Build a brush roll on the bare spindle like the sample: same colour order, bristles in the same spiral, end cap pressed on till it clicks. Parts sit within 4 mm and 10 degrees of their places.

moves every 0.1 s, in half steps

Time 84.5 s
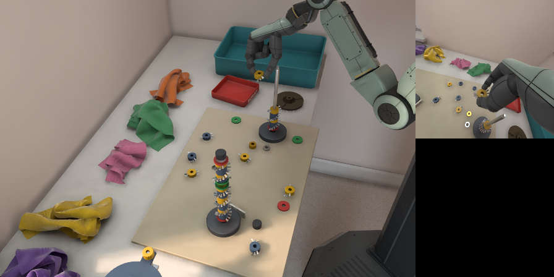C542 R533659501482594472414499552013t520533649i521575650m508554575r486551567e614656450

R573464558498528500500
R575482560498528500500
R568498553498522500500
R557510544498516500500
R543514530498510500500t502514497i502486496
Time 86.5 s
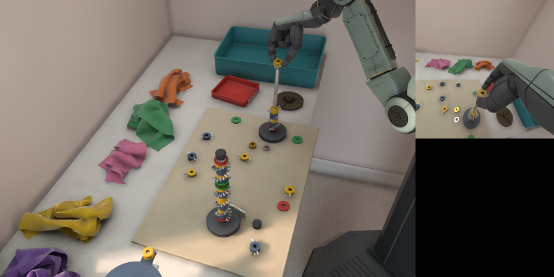C542 R548658514472593477433499574014t520532649i521575650m508554576r486551568e621657447

R500512500
R500514500
R500514500
R500518500
R500530500
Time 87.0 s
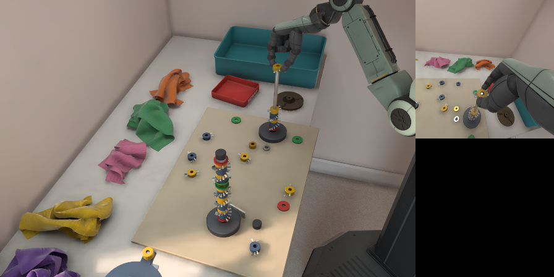C542 R548662514472593477433499574014t520532649i521575650m508554576r486551568e623658445

R500546500
R500562500
R500578500
R500590500i501491498
R502594500t500510498i501490497
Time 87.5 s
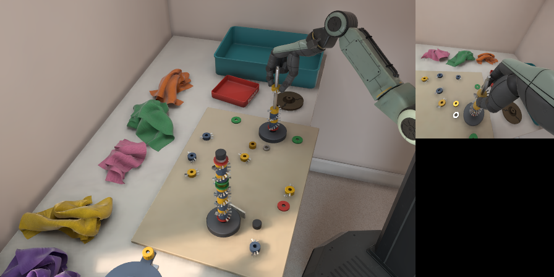C542 R548683514473593476433499574014t520532649i521575650m508554576r486551568e627659438

R502584500t500512498i502488497
R500570500t500514497i502487496r500500499
R500550500t501515497i502486496
R502536500t501513497i502487496
R502520500t501512498i502489497m500500499
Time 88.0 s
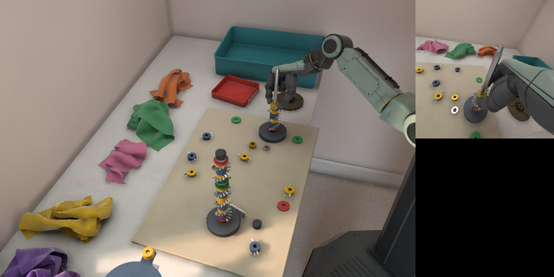C542 R548698514472593477433499574013t520532649i521574650m508554576r486551567e629660433

R500508500t500507499i501493498
R500502500m499500500
Rm500500501r500500501
Rt501508498
hold
